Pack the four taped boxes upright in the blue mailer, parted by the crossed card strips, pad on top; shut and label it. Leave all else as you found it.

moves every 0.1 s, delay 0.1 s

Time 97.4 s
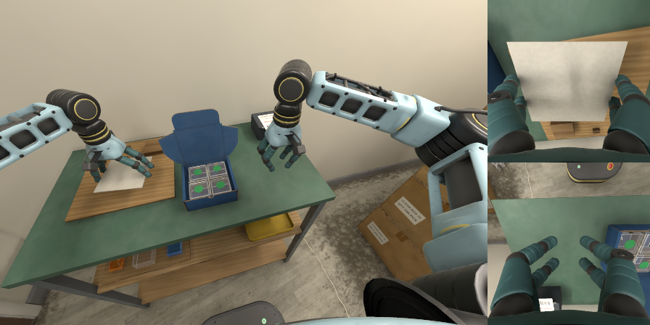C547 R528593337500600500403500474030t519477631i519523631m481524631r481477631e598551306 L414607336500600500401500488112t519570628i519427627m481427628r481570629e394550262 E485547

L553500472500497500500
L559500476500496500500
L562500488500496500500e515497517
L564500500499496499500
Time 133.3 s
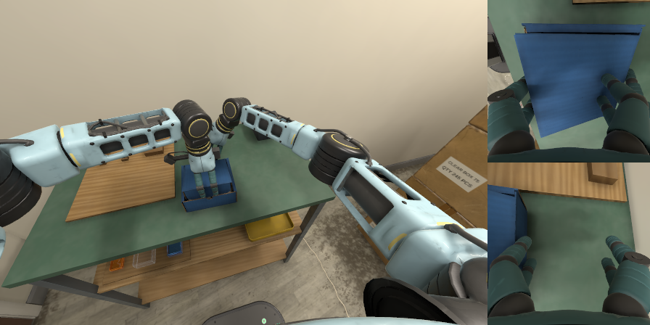C547 R468616375443581511480473594103t519440631i519559631m481560631r481440631e554569315 L476611335499600506478494597089t519553631i519447631m481447632r481553632e420547281 E485547

Rt500496498r500498499 Li500501500
hold
Lm500501500
R503492500t500509500i500489500m500490500r500510500 Li500501500r500501500
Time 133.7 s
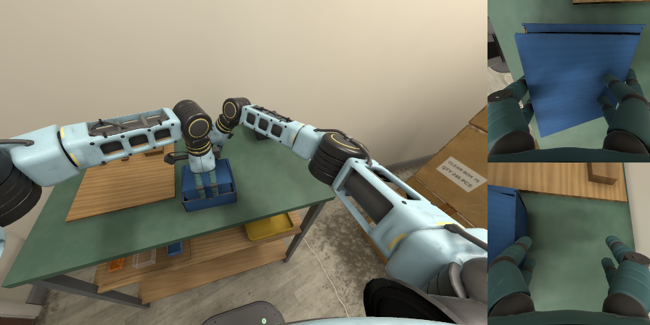C547 R468616375443581511480473594103t519440631i519559631m481560631r481440631e554569315 L476611335499600506478494597092t519554631i519446631m481446631r481553631e420547281 E485547

R507476503t500512500i500488500m500488500r500512500 L500504498t500502500i500499500m500499500r500502500
R514463507501500500500t500513500i500488500m500489500r500511500 L500499495497500500500t500503500i500497500m500497500r500504500
R521460510502501499500t500512500i500489500m500489500r500511500 L501491491m500497500
R530467511506502498500t500512500i500488500m500489500r500512500 L503483482496500500500i500498500r500503500
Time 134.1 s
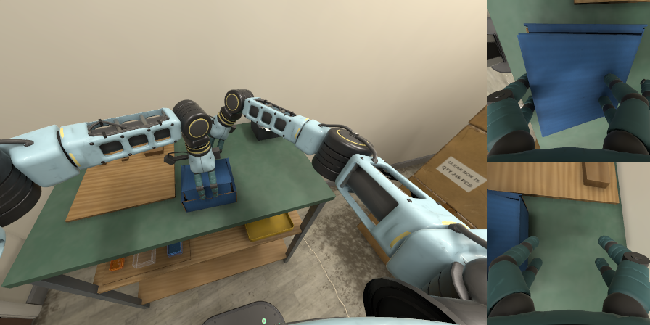C547 R472607377443581511480473594075t519455631i519546631m481547631r481453631e557566316 L476610333499600504478496597098t519558631i519444631m481444631r481557631e420547280 E485547

R543480510511505495500t500513500i500488500m500489500r500511500 L507479468494500499500e493488495
R554492509516507492500t500512500i500489500m500489500r500511500e550493498 L510481457493500498500
R561500510519508491500t500512500i500488500m500489500r500512500e555496493 L510488455493500499500r500499500
R563504511520508491500t500512500i500488500m500488500r500512500e554496489 L508498463494500499500r500499500
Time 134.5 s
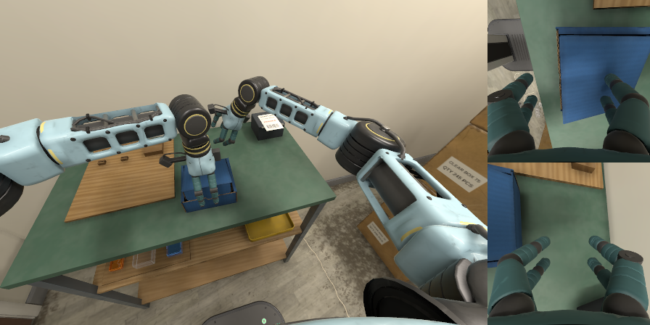C547 R485602380449582525483462591049t519469631i519534631m481536631r481464631e568563316 L478604323500600499477501597099t519558631i519443631m481443631r481558631e417544279 E485547

R563506512520508491500t500510500i500488500m500488500r500512500 L505510475
R563507512520508491500t500505500i500494500m500489500r500511500 L503518485
R563507512520508490500t500503500i500494500m500494500r500506500 L501522491
R563507512519509490500t500504499i500494498m500494498r500506498 L501525493t500496501
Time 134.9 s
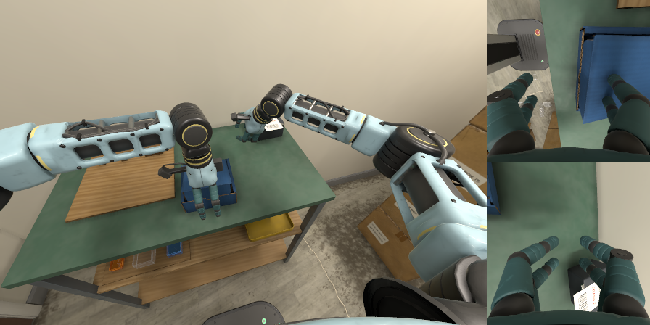C546 R509604386462577551486441579026t519480631i519522631m481522632r481479631e589563310 L480606316501600499477502597105t519563629i519443631m481443631r481563629e415544278 E485547

R563508513519509490500t500513496i500480493m500481493r500518493 L500527495t500493502r500493503
R497501501499500500500t500503499i500494498m500493498r500506498 L499501502500500500500t499489504r500490504
Rt500507497i500487495m500486495r500514495 Lt499486505r500487505
Rt500511495i500483492m500483492r500518492 L499502503498500499500t499484505r500485505
